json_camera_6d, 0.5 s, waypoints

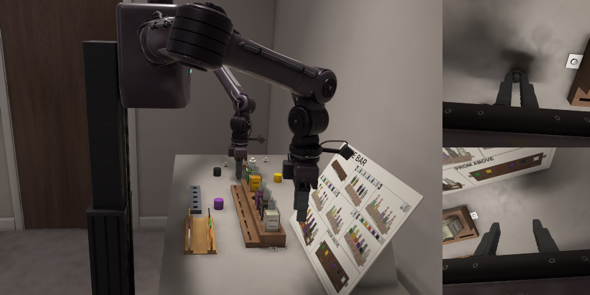R 178 142 885, -3 96 27, -7 27 -96, 50. L 70 107 1585, -3 96 27, 8 28 -96, 11. Base. Camera 1432, 3 -96 -27
{"right": {"position": [0.178, 0.142, 0.885], "rotation": [0.997, 0.048, -0.061, -0.072, 0.270, -0.960], "gripper": 0.050}, "left": {"position": [0.070, 0.107, 1.585], "rotation": [0.997, 0.003, 0.079, 0.075, 0.276, -0.958], "gripper": 0.011}, "base": [0.000, 0.000, 0.000]}

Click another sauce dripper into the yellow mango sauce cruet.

{"right": {"position": [0.178, 0.142, 0.885], "rotation": [0.997, 0.048, -0.060, -0.071, 0.271, -0.960], "gripper": 0.050}, "left": {"position": [0.050, 0.039, 1.447], "rotation": [0.997, 0.002, 0.079, 0.075, 0.275, -0.958], "gripper": 0.000}, "base": [0.000, 0.000, 0.000]}
